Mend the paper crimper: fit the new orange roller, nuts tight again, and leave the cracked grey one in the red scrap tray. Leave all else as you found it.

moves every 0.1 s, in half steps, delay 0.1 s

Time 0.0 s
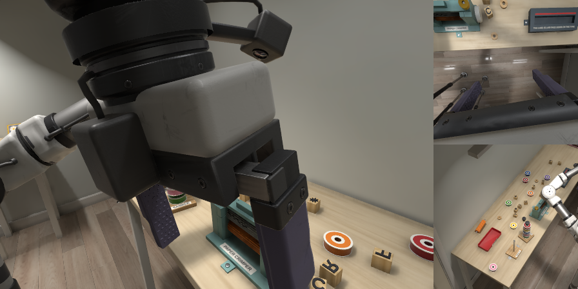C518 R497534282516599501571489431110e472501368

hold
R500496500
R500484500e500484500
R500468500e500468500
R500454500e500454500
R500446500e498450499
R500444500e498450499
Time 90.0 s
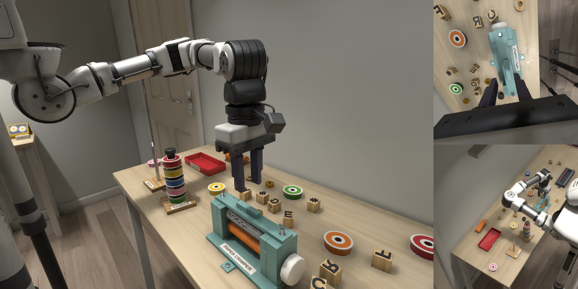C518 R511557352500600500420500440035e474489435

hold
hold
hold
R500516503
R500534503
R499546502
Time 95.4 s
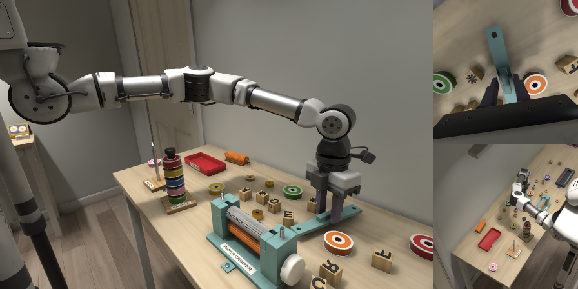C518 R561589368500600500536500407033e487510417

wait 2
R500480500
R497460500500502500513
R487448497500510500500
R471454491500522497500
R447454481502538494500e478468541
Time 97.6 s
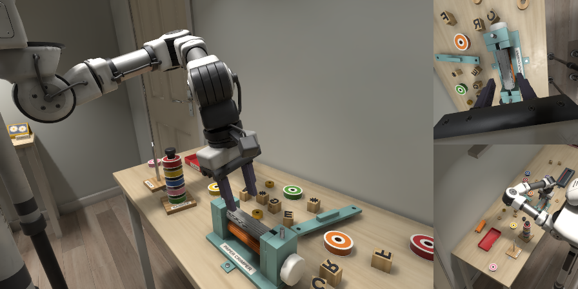C518 R509564351519598504420518442046e475485433

hold
hold
R504520501
R509542502
R510558503
R510560503
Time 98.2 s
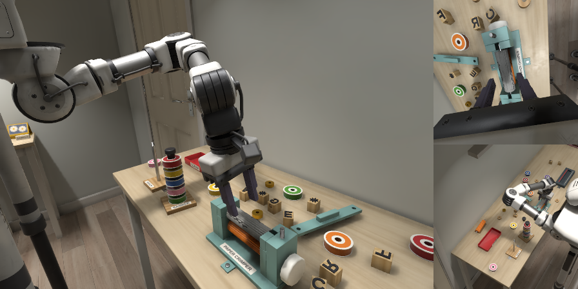C518 R509569351518598505421517442046e476487433

R509550502
R507538501
hold
R502508501
R500500500
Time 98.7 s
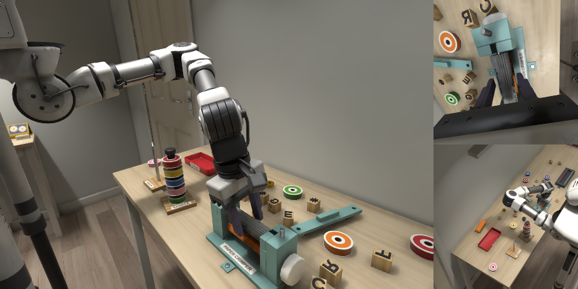C518 R512580351518598505421517442046e478493432

R500500500500500500460
R500500500500500500460
R500500500500500500460
hold
R500500500500500500466
hold
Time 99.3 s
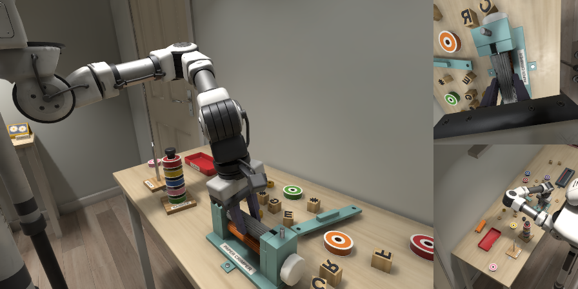C518 R512580351518598504421518442031e478493432

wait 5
R500484500
R500466500
R499446502
R498434506498500499500
R496426520497500495500
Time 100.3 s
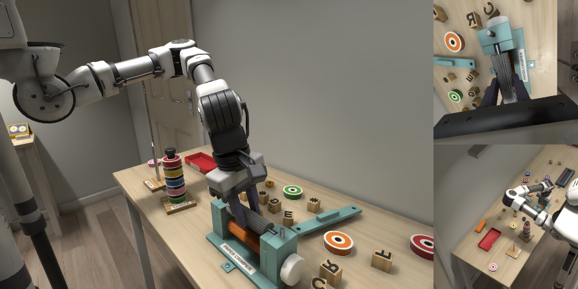C518 R511574352518598504421517442031e477490433

R493422539497500492500
R487436565495502488500
R483454585495502485500
R480478601496500483500
R477492607499500483500
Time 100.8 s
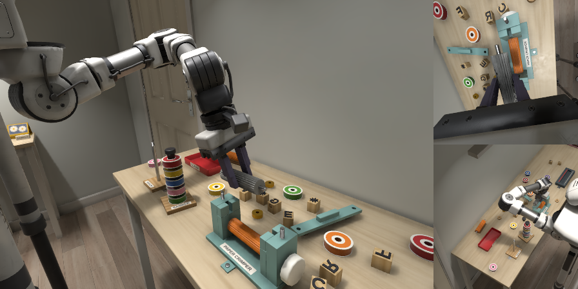C518 R509558363526596500422522442031e462481446

R475502610503500484500
R473506611508498488500
R473508611510498495500
R472508613513498500500
R471508614513498503500
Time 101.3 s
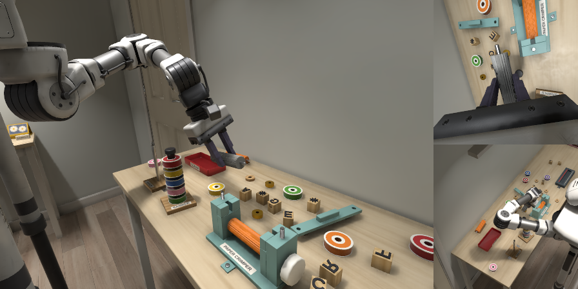C518 R503558390537593503425532442031e433481462

R471508614513498503500
R471508614513498503500e405518519
R471506614513496503500e409534517
R471508614512496505500e412526511
R471508614512498505500
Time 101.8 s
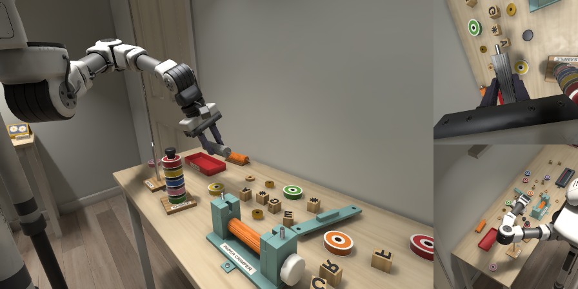C518 R496560419534593514425536444031e409483468

R471508612510498506500
R469508610506498508500
R469508610499498510500
R467512609492500512500
R470520603488502511500
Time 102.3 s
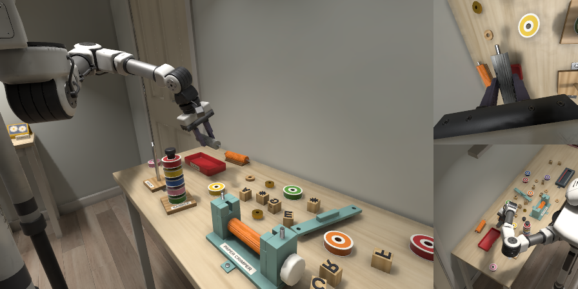C518 R488562447528594519423534445031e390483467

R471534596487502510500
R477552580486502507500
R481566563489500504500
R489566538493500502500
R494558519496500502500
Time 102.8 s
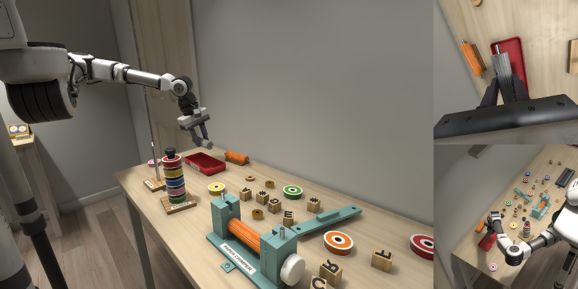C518 R482572469521597508421522443031e382491467

R499538504
R500524500
hold
R500504500
hold
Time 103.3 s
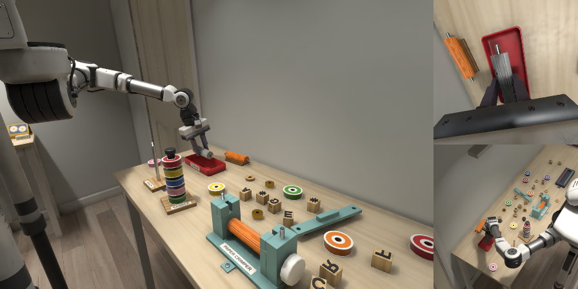C518 R481582471521598507421521443031e382497468

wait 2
R503516497
R501536496
R501548496
R501546498
R501536498
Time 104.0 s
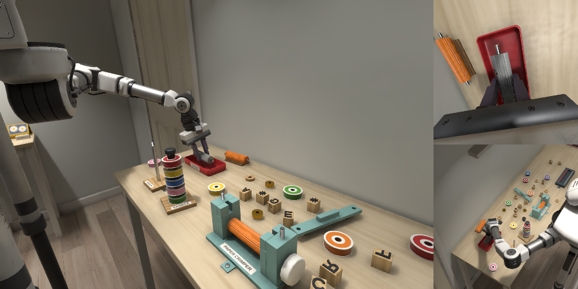C518 R481588471521598507421521443031e383500469

R500526500
R500514500
hold
hold
R498502499500500500510
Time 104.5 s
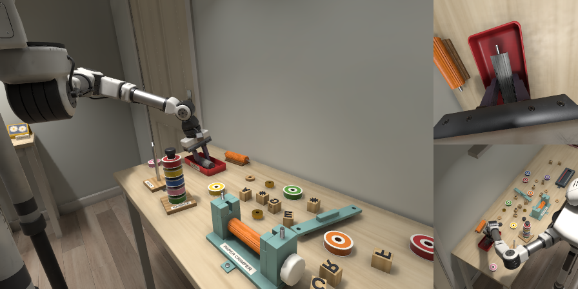C518 R481593471521598507421521443031e385504469

R498500499500500500507
hold
hold
hold
hold
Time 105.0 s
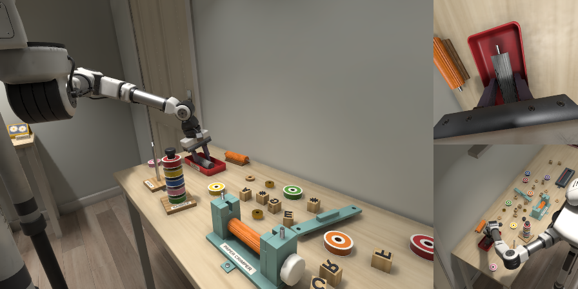C518 R481593471521598507421521443038e384504469

hold
R500496500
R497478500
R496456499500500500508
R498446499
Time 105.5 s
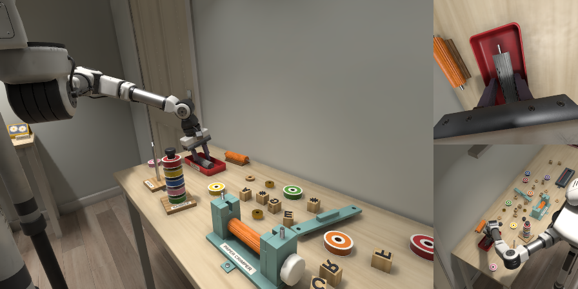C518 R481591471521598507421521443038e384503469

R509450502499498502500
R529458506497496503500
R553464511499494504500
R579468515498492506500
R595472518499490507500
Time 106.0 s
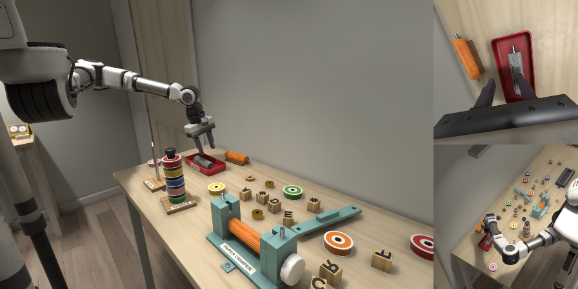C518 R488579472519598507422519440046e388496469

R601476520499488507500
R595484521499490507500
R578496517499492504500
R555508513
R528516508500498500500
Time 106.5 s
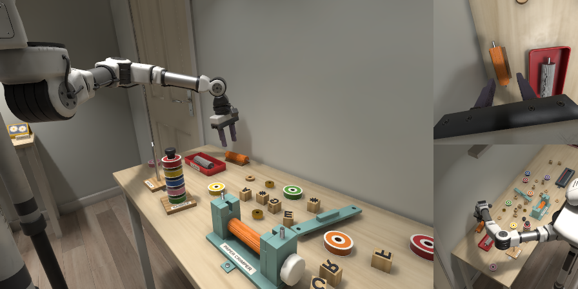C518 R511575477513599506426514434046e413497471

R512516505
hold
hold
hold
R504520501500500500497
R510542501
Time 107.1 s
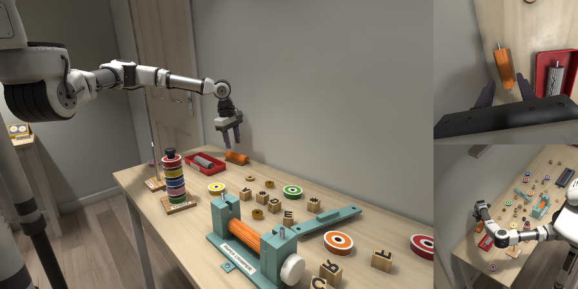C518 R513578477513599507427514434046e417499470

R513560500
R512560502
R509550502
R505536504
R503520503
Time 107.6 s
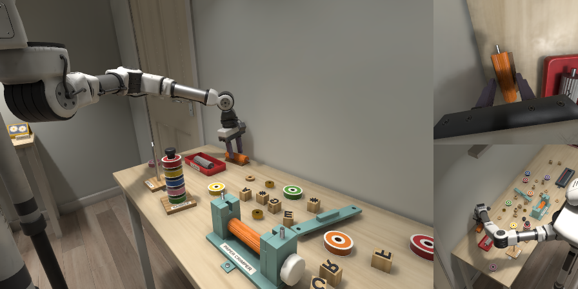C518 R516590478513599506426514434043e421506470

hold
R500500500
R498498499500498500460
R500500500500498500460
R500500500500500500460
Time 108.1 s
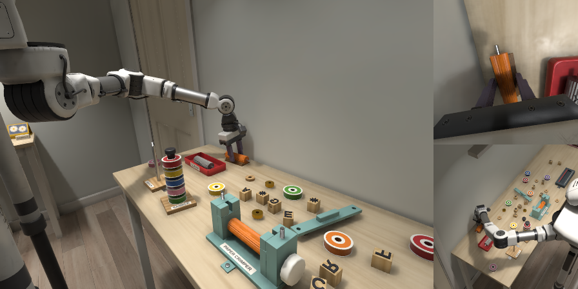C518 R516592478513599507427514433042e422507470

R500500500500500500465
hold
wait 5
R501476498
R500450494
R501426477505502497500e483462501
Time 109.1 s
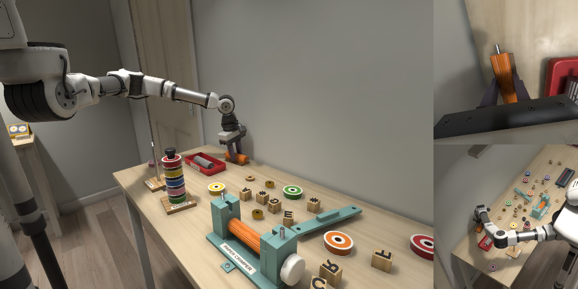C518 R516592478513599507427514433031e422507470

R501422453509502492500e476452500
R503432426513502485500e474450499
R504448406514502480500e479452497
R504464390514502478500e490468497
R502474386511502478500
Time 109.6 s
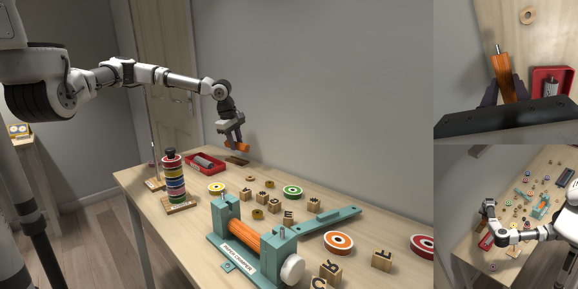C518 R516575464522597514428526436031e417495470

R501482382506504481500
R499484381500506487500
R499484378495506493500
R499484378493504496500
R499484378491504498500
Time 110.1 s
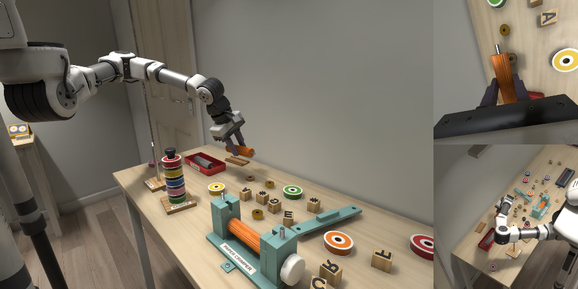C518 R516570435535592517430538439031e419492469

R498484380490506499500
R496484378488506498500
R496486378488506498500
R496486378489506501500
R496486378490506505500
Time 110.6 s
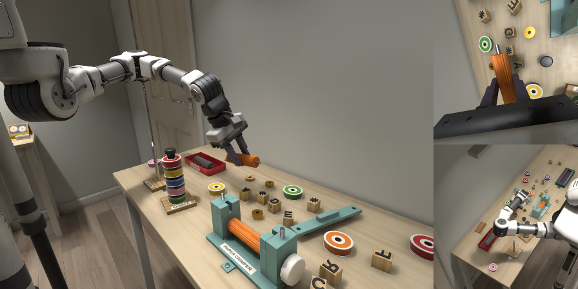C518 R515567405537592508428534439031e433492466

R493486379492504512500
R492486380496502517500
R491488382500502521500
R489488383505502522500
R491492387507502519500
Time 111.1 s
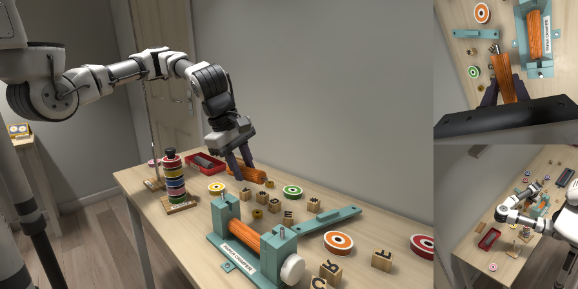C518 R513563375527596503424523440031e457492453

R492496396507502516500
R494506421505502510500
R496512449
R500516476
R501514493
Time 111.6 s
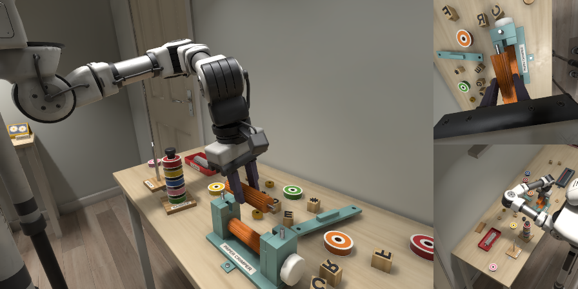C518 R511564353516598508420518442031e476491434

hold
R500502500
hold
R500500500
hold
R500510500
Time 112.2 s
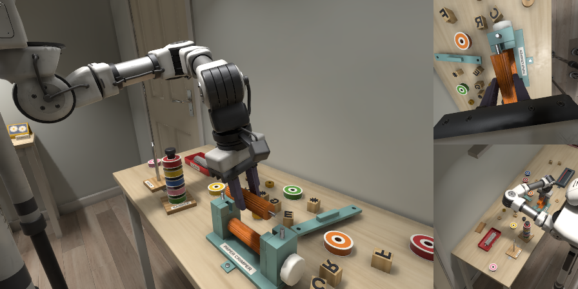C518 R512566351516598507420518442031e477492433

R498526499
R498540499500498500500
R498542499
R500538500
R500534500
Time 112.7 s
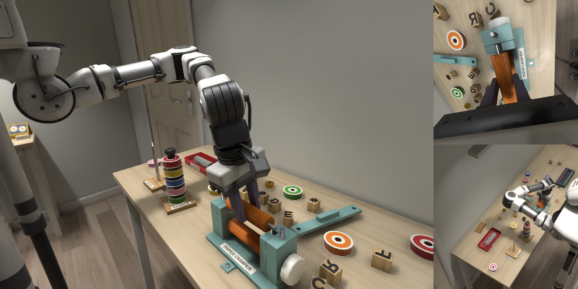C518 R511573351516598507421518441031e478495433

R500530500
R500526500
R500520500
hold
hold
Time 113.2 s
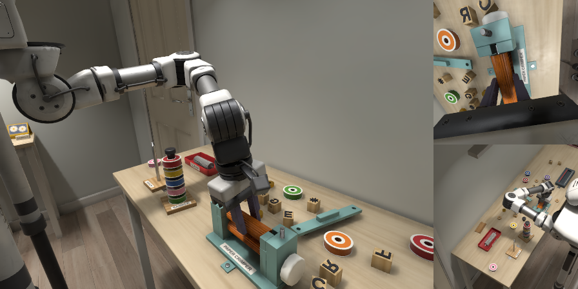C518 R512580351516598507421518441031e479499432

R500502500500500500511
hold
hold
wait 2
R500498500
hold
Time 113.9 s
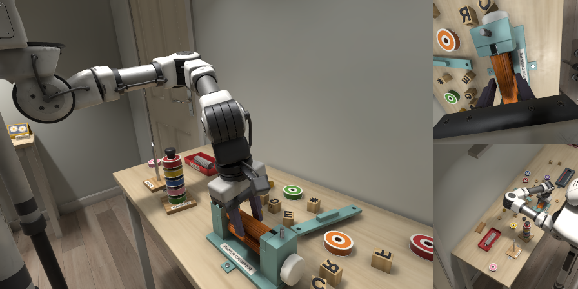C518 R512580351517598507421518441042e479499432

hold
hold
R497478497
R494458498499496502493
R503446500499488502500
R518454507496480502500
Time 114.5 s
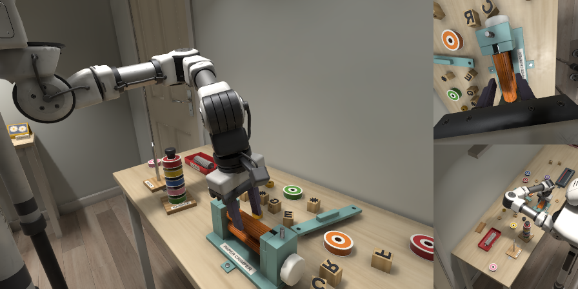C518 R511575351516598507422517440042e478497432

R544464514493468502500
R563476522492458503500
R583488529490444505500
R598498533488432505500
R605504537488422505500
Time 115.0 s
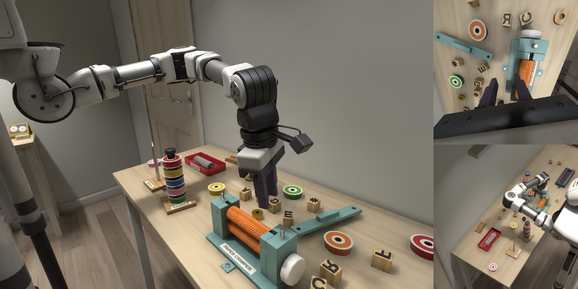C518 R525568356511599506447511416035e478495433

R605508537489418507500
R604510536491420508500
R599516535492424506500
R591522533495436506500
R577530527496448505500
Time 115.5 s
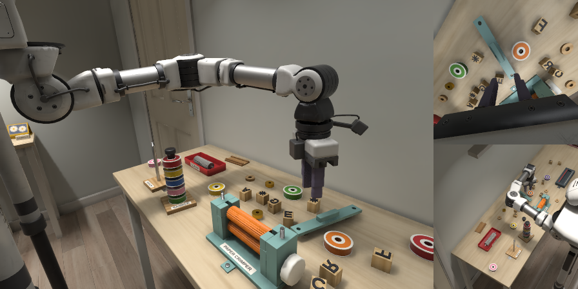C518 R551570364503600501512501401035e482501426

R555536518499462504500
R532538512500474503500
R515532505500486500500
R504520501
R502510501
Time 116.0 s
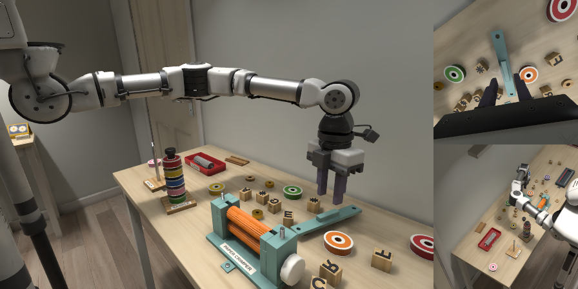C518 R561577368500600500537500407035e487507418

hold
hold
hold
R498516499
R500532500
R498546499
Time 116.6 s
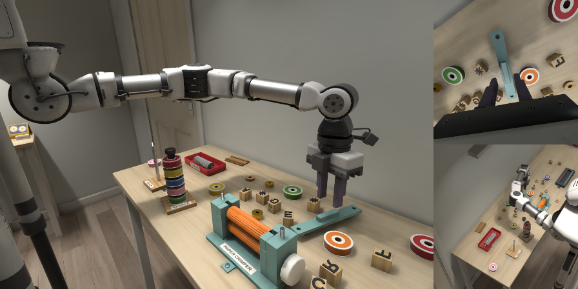C518 R561580368500600500537500407035e487508419

R500546500
R500540497
R501528498
R500516500
hold
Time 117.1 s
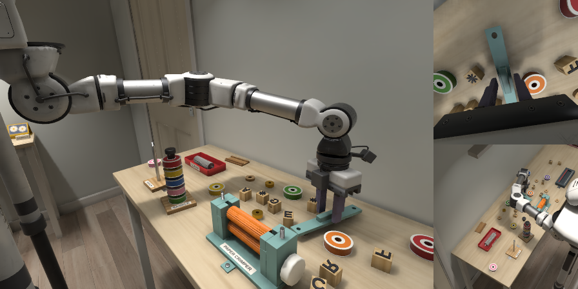C518 R561589368500600500537500407035e487513417

hold
R500498500500500500465
hold
hold
hold
hold
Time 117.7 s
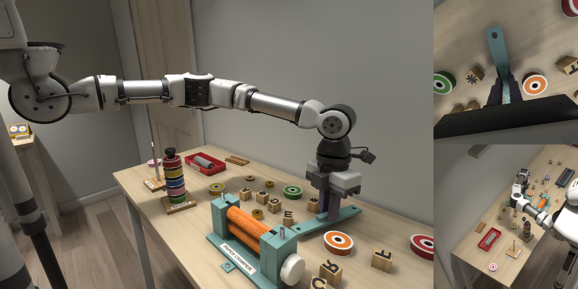C518 R561590368500600500537500407014e487514417

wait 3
R500480500500502500500
R497458497500506500500
R485442495500516500500
R471440491500528500500
R455440485500540500500
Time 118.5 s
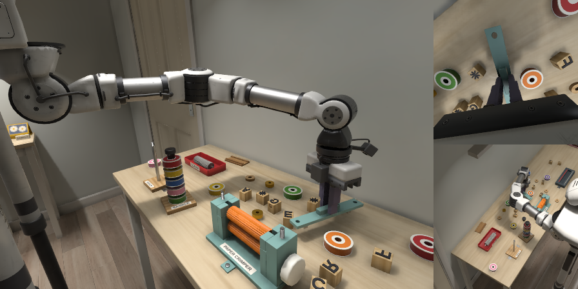C518 R560583367500600500532500405013e487510419

R437442478500552500500
R421448472500564500500
R411450469500572500500e475480542
R404454468499578502500e475482539
R404456468499578502500
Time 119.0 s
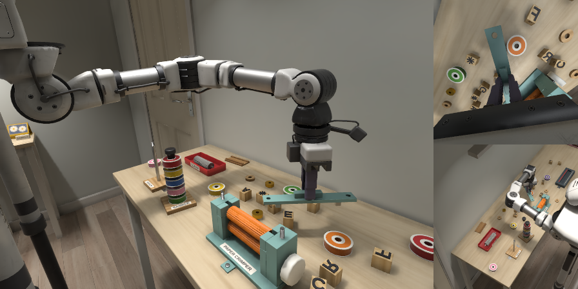C518 R544570362501600500486501401013e482502428

R404458468500576500500
R405458466500572500500
R409466467500562500500
R418476472499550502500
R440490481499534502500
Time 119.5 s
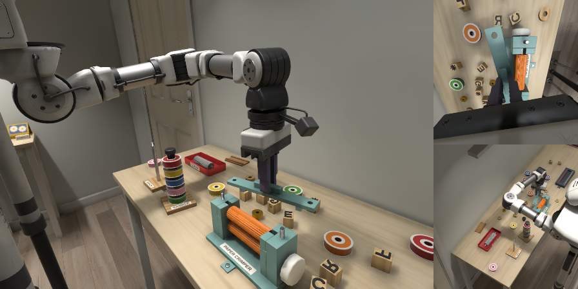C518 R520560354501600500430501428013e477496434

R465504489499520502500
R485512493
R495512496
R498508499
hold
